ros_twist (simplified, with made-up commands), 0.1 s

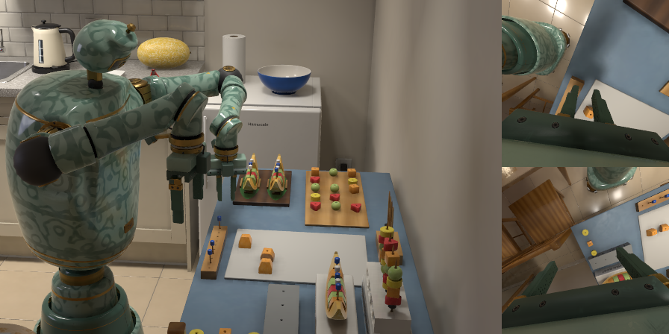R 454 -344 1130, 0 0 -100, 0 100 0, 110. L 374 190 912, 0 0 -100, 92 39 0, 26. Base. Camera 901 -1559 1721, -23 90 -37, 97 25 1

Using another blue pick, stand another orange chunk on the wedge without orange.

right_twist: {linear: {x: 0.000, y: 0.000, z: 0.000}, angular: {x: 0.00, y: 0.00, z: 0.00}}
right_gripper: {position: 0.110}
left_twist: {linear: {x: -0.021, y: -0.077, z: -0.060}, angular: {x: 0.00, y: 0.00, z: 0.00}}
left_gripper: {position: 0.026}
cmd_vel: {linear: {x: 0.000, y: 0.000}, angular: {z: 0.00}}
